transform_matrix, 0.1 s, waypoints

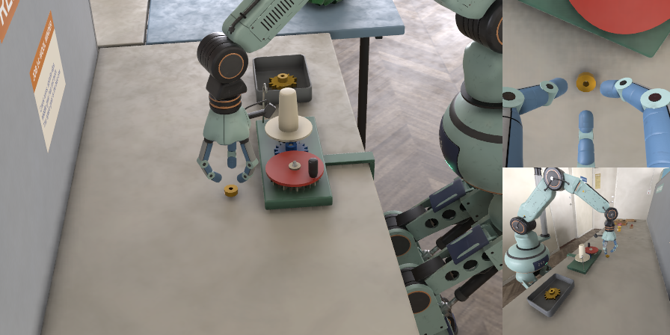R 521 204 56, 1 0 -100, 14 99 0, 40, tips 0 -31 146, 23 13 145, -23 13 145. Base. Camera 505 1533 1004, -2 -82 -58, -100 5 -5
matrix: -0.990 0.142 0.008 0.521 0.142 0.990 0.004 0.204 -0.007 0.005 -1.000 0.056; gripper: 0.040; thumb: 0.000 -0.031 0.146; index: 0.023 0.013 0.145; middle: -0.023 0.013 0.145
base: 0.000 0.000 0.000

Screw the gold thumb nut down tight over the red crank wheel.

matrix: -0.990 0.144 0.009 0.520 0.144 0.990 0.004 0.204 -0.009 0.005 -1.000 0.051; gripper: 0.047; thumb: 0.000 -0.033 0.147; index: 0.028 0.016 0.146; middle: -0.028 0.015 0.146
